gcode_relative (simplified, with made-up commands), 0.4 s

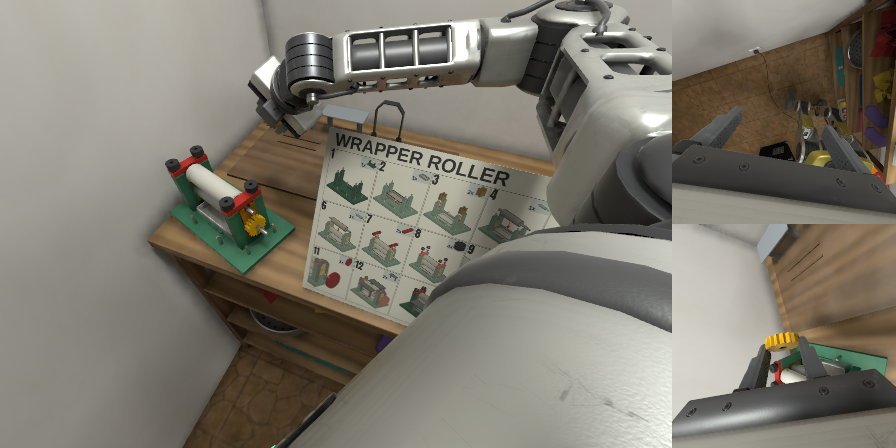R 563 -281 1039, 73 -5 -68, -66 -31 -68, 39. L 263 308 1148, 0 0 -100, 0 -100 0, 110. Base. Head -40 51. Camera 98 -49 1345, 48 -40 -78, -64 -77 0

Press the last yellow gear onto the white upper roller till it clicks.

T1 G91 G1 X-38.7 Y58.5 Z-9.8 A-28.9 B9.1 C24.6 S29.1
